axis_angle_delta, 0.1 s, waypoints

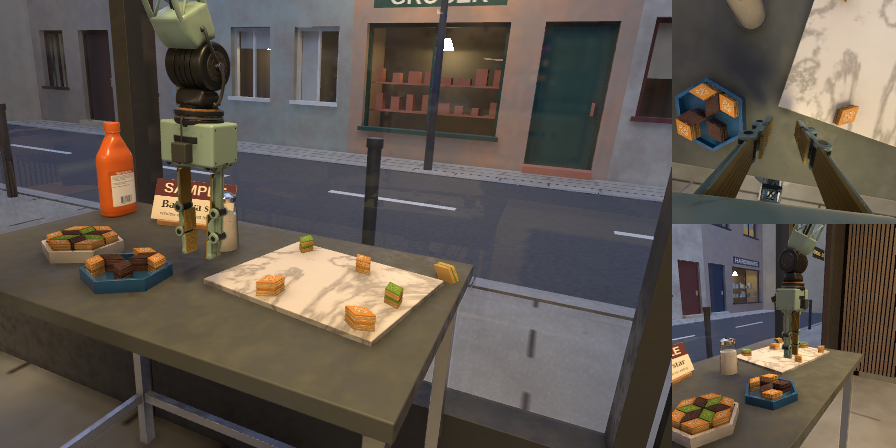R 662 13 105, 0 2 -100, 4 -100 -2, 45. Base. Camera -41 -590 420, 88 39 -28, 42 -91 5

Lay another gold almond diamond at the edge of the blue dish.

position: 1.0 -3.2 -0.1; rotation: -0.75 0.02 0.66 1.6
base: -0.1 0.0 0.0
